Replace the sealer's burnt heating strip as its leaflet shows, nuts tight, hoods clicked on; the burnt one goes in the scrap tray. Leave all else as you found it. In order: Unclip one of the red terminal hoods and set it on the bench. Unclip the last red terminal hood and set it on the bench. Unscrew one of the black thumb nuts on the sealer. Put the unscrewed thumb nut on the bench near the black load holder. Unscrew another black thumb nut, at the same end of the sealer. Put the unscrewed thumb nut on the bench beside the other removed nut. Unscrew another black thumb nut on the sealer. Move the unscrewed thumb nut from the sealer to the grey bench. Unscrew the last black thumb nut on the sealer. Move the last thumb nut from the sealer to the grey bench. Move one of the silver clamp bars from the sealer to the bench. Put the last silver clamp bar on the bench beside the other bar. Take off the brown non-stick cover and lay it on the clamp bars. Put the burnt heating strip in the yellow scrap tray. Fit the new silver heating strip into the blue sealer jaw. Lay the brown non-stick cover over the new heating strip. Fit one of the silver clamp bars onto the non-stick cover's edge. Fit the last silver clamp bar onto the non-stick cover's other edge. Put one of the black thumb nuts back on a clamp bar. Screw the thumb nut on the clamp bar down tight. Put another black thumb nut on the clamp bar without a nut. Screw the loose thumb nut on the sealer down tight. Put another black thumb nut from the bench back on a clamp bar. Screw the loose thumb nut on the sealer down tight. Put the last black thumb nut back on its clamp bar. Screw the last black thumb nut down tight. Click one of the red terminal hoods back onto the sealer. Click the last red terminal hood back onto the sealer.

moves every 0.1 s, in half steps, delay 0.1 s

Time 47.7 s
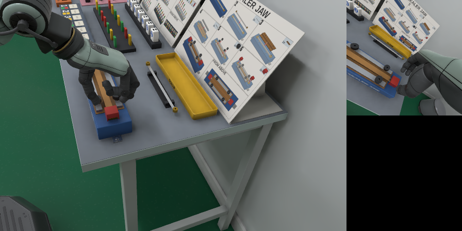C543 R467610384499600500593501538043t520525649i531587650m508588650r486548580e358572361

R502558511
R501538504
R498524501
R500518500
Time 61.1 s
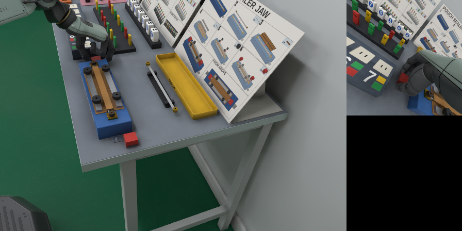C543 R441633462502600500593499536029t519532649i530580650m508581650r486551567e361570379

Rt500493500i500507500m500507500r500499504
Ri500505500r500498507
Rt500496500i500502500m500503500r500498509
Rm500499500r500499507
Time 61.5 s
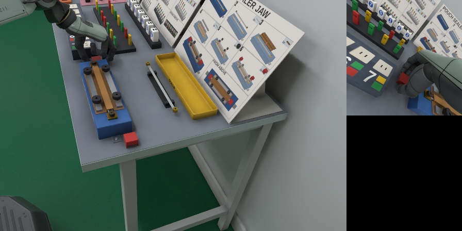C543 R441633462502600500593499536041t519526648i530586650m508587650r486549572e361570379

Rr500499505
Rm500499500r500500503
hold
hold
R500496500r500500501
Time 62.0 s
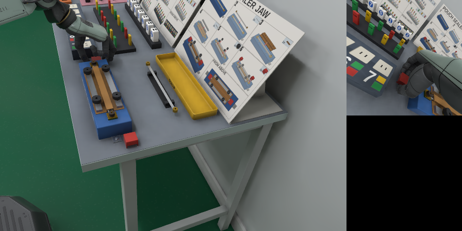C543 R441633462502600500593499536040t519526648i530585650m508586650r486549579e361570379

R500482500e501482502
R500466500e501464502
R500460500e501456502
R500468500e500464500
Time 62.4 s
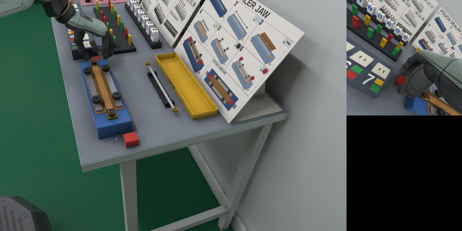C543 R441627462502600500593499536040t519526648i530585650m508586650r486549580e361566379

R500480500e500478500
hold
hold
hold
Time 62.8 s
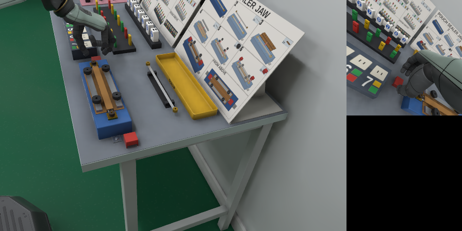C543 R441624462502600500593499536040t519526648i530585650m508586650r486549580e361560379

hold
R499476498500502500500
R501452497500506500500
R507448488500524500500
R511456481498544501500t501501500i500497500m500498500
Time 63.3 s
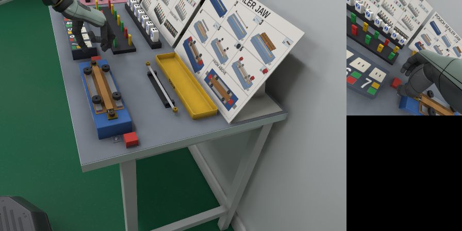C543 R441619462502600500594498534040t519526648i530585650m508586650r486549580e361561379

R515472476498554501500t501504500i500495500m500495500
R516488473500556500500
R514496474500558500500t500504500
R513498472498558501500i500498500
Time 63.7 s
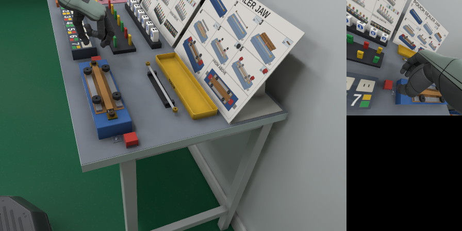C543 R444612457501600500600499497033t520529648i530581650m508582650r486549580e363560383

R515500471498558501500t501511498i500494498m500495498r500500497
R516500473498560501500t500501500i501500500m501500500r501500500
R516500473498558501500i500502500m500501500
R517500472498558501500m500503501r500500502
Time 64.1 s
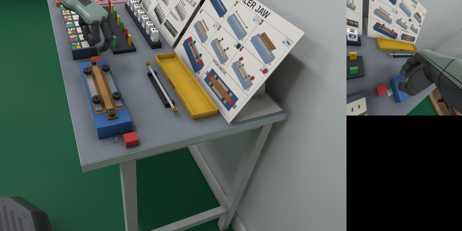C543 R447612451500600500589500454022t520536647i531577649m508578649r486549578e368556391

R516500470498558501500
R515500471498558501500
R515500471500558500500
R516498473500558500500
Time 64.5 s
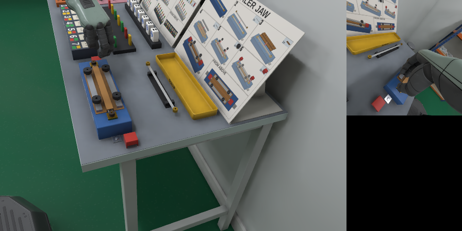C543 R450612444500600500560500420030t520532648i530581650m508581650r486549580e376551398

R516500473498558501500
R515500471498558501500
R515502471500558500500
R514506474500554500500
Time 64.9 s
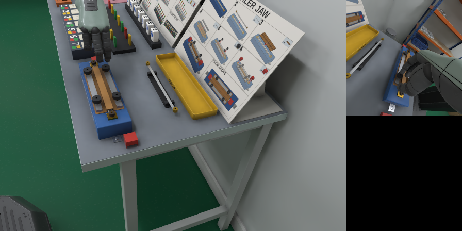C543 R453612438500600500518500402030t520532648i530581650m508581650r486549580e386544404

R510518482499540503500
R504528488499522503500
R501530494500510500500
R499524498t500501500i500499500m500499500
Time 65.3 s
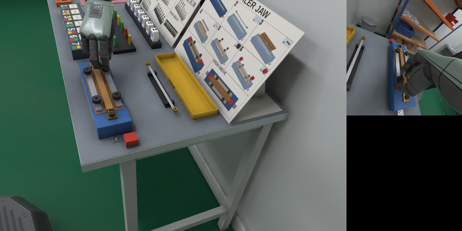C543 R455616434500600500487500401030t520532648i530581650m508581650r486549580e395538407

R500512500t500504500i500495500m500495500
hold
Rt500504500i500495500m500495500
Rt500503500i500496500m500496500
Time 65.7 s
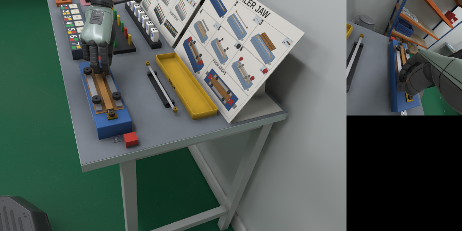C543 R455619434500600500486500401023t520535648i530577650m508577650r486549580e396536408

Rt500503500i501500500
Rt500501500i500498500m500499500
Rt501511497i499493498m500494498r500500497
Rt502520493i498488496m499490495r500500496
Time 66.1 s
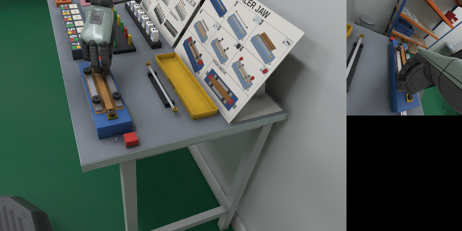C543 R455619433500600500486500401019t520537648i531575650m508575650r486549580e396537408

Rt501515495i499491497m499492496
Rt501515495r500500496
Rm500493497
Rt501517495i498490497m500491497r500500497
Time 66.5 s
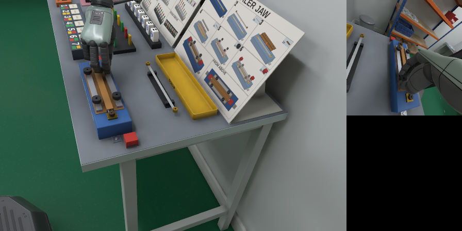C543 R455620433500600500486500401014t520540647i531573650m507573649r486549575e396537408

Rr500501497
Rm500490496r500501497
Rr500501497
Rt501515495i498491497m500491496r500501497
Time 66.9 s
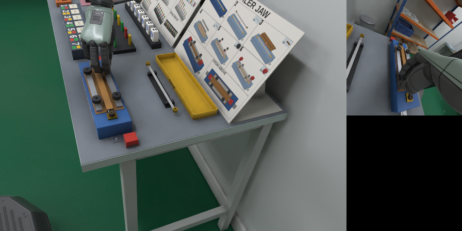C543 R455619433500600500486500401014t520540648i531573650m508573649r486550571e396536408

R501498502500484500500t501513496i498492498m500492497r500501497
R500498500500456500500t501512497
R500498500502438499500t501513496r500501498
R500498500502428499500t501512496m500493497r500501499
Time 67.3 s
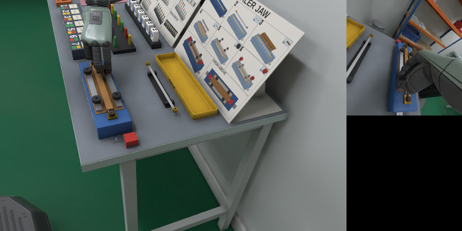C543 R455619433500600500508500400014t520540648i530573650m508573650r486551568e392541405

R500500500499422498500t501510497i499493498m500494498
R500500500499420498500t500509497i499494498m500495498
R498500501502418499500t500509497i500495498
R500500500502420499500t500508498
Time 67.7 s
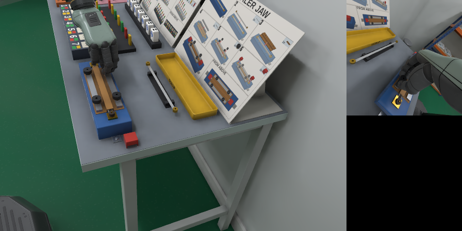C543 R455619433499600500564500423015t520539648i531573650m508573650r486552567e377553393

R499500498501422497500t501509498
R499500498501424497500t501513496i499494498m500494497
R499500498500428500500t501514495m500493497
R499500498500434500500t501514496i498493498
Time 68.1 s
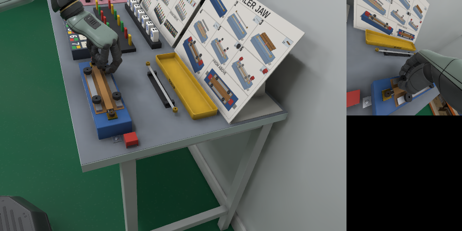C543 R455619433500600500596500473014t520539648i531572649m508573649r486552567e365560378

R500498500502438499500t501514496
R500498500502440499500t501517495i498492498m499492497
R499500498502444499500t501516495
R501500497502448499500t501515496i499493498
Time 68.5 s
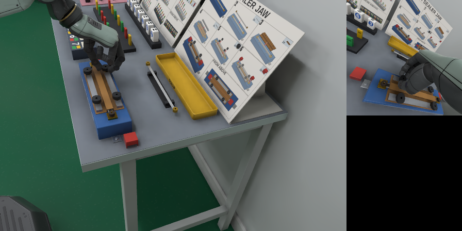C543 R455619433500600500598500520014t520539648i531572650m508572649r486552567e359562370

R502498499500450500500t500513496m500494498
R502500499500450500500t499512497i499494498m500495498
R502500499500450500500t499510497i499495498m501496498
R502500499500450500500t499508498i499496499m501497499
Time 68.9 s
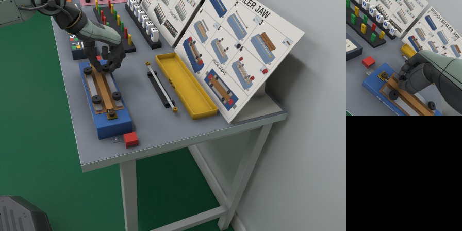C543 R455619433500600500583500556014t521539648i531572650m507572650r486552567e359563367

R502500499501448502500t498507498
R501500497501446502500i499497499m500497499
R502500499500442500500t498506498m500497499
R502500499498438501500t498505499m500498499
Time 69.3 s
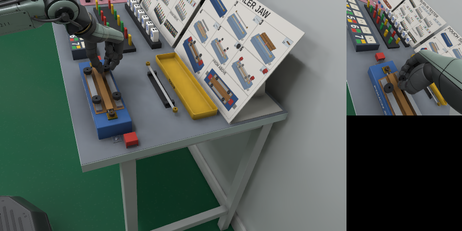C543 R455619433501600500553499585015t521538648i531573650m508573650r486552567e364562368

R502500499499434503500t498506498r500500501
R502500499499428503500t498508498m500497499
R502500499498424501500t498509498
R503500498498422501500t498510497i499495499m500496498
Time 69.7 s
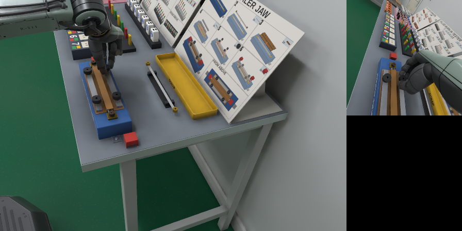C543 R455619433501600500503500600015t521538648i531573650m508573650r486552568e377558371

R502500499499420503500r500500499
R503500501498418504500t498507498
R503500501497420502500i499495498
R503500501498426501500t498506499m500496499
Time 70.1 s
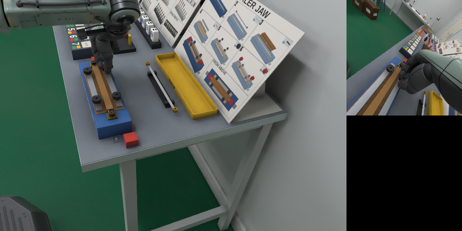C543 R456619433501600501444500583015t521539648i531574650m508573650r486552567e395549378

R503500501498430501500
R502500499497438502500t497507498
R502500499497450502500
R500500500497456499500t498505498i499495499m500496498
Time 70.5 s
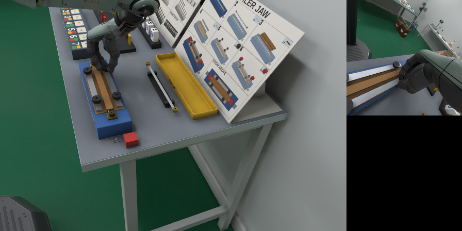C543 R456619433500600501411499546015t520540648i531574650m508573650r486552567e410536388

R500500500497460499500t498503499i499496499r500500501
R500500500496474501500i499495499
Rt498507498i499494498m500495498
Rt498509497i499493498m499494498
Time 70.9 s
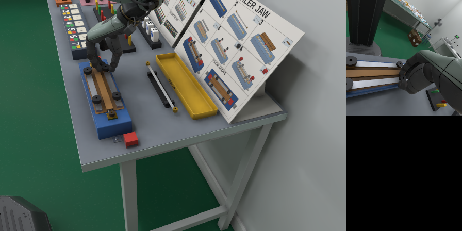C543 R456619433500600501403500524015t520539648i531574650m508573650r486552568e418526395

hold
Rt499510497r500500499
Ri498493498
R499498498t499508498i499494499m500495498
Rt500503499i500498499m500498499r500500501
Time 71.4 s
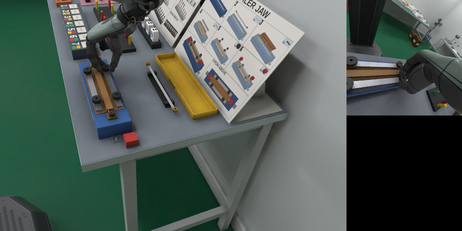C543 R456619433500600500403500524014t520540648i531574650m508573650r486552567e418525395

Rt500499500i501500500m500501500r500500501
Ri500501500
Rt500499500i500501500m500501500
Rt500499500i499501500m500501500
R499500498500500500500t500497500i500503500m500503500
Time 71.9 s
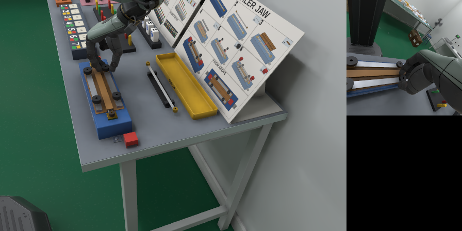C543 R456619433500600500403500524018t520538648i532575650m508575650r486552568e417526395

hold
Rt500499500m500503500
R500500500t500499500i500501500r500499503
R500500500500504500500i499501500r500499506
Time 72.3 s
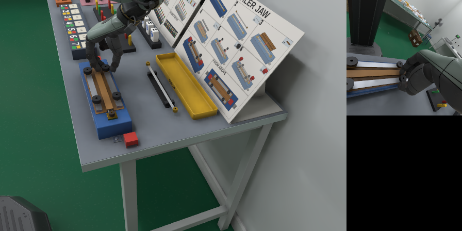C543 R456619433500600500403500524023t520536648i532578650m508578650r486552568e417526395

R500500500500520500500t500498501r500499506
R499500498500538500500r500499506
R499500498500546500500m501500500r500498505
R499500498500554500500r500498505
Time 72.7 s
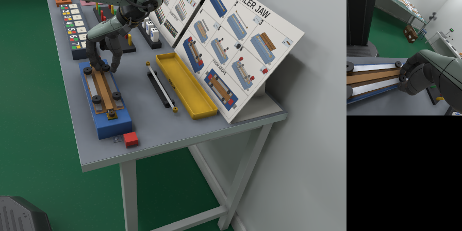C543 R456619433500600500408500539025t519534649i531579650m508579650r486550575e413532391

R499502498500566500500
R497502499502572499500
R497500499502576499500
R497500499502578499500
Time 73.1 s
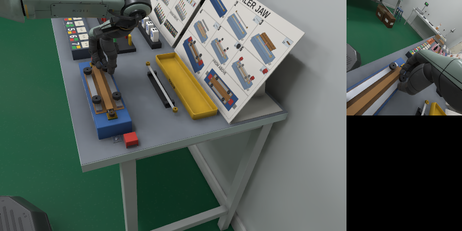C543 R456619432500600499437501578026t519534649i531579650m509579650r486548579e401545381

R497502499502580499500
R498502501502580499500
R498502501502578499500
R498500501502574499500
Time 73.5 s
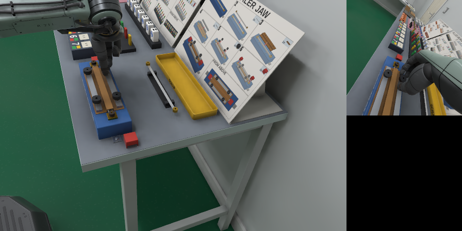C543 R455619432499600500494500600026t519534649i531579650m509579650r486548580e382556373

R498500501499570498500
R500502500499566498500
R498502501501562497500
R498500501501558497500
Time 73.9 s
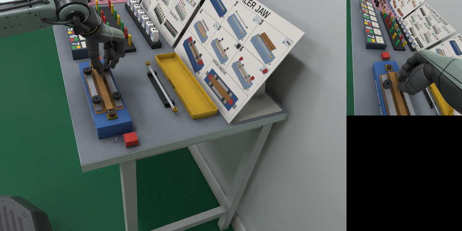C543 R455619432499600500547501588026t519534649i531579650m509579650r486548580e367561369

R500500500499554498500
R501500502499550498500
R499502503499550498500
R499502503499550498500
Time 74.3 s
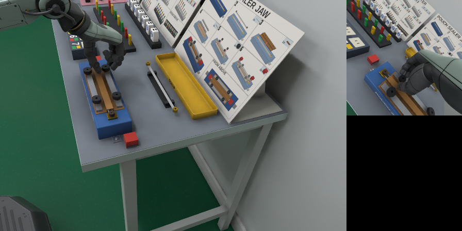C543 R455619432499600501579500561026t519534649i531579650m509579650r486548580e360562367

R499500503499550498500
R498500501499550498500
R499500503500552500500
R501500502498556501500
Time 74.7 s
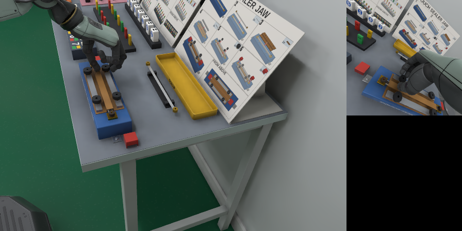C543 R455619433500600500597500526026t519534649i531579650m509579650r486548580e358563368

R501500502498560501500
R499502503498564501500
R501500504498568501500
R502500503498572501500
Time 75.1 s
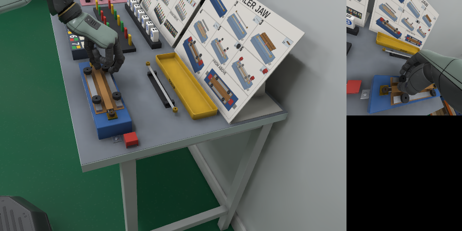C543 R455619433500600501598500480026t519534649i531579650m509579650r486548580e362561375

R501500502498576501500
R501500502498578501500
R501500502498580501500
R501500502498580501500
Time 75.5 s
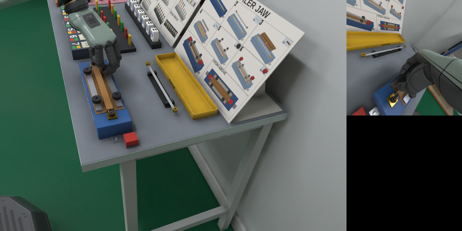C543 R455619433501600501571500429026t519534649i531579650m509579650r486548580e372556388

R501498502499580503500
R503498501501578504500t500504500i500496500m500496500
R502498499501574504500t500504499i500497499m500498499
R502498499499564503500t501514496i499492498m499493497r500500498
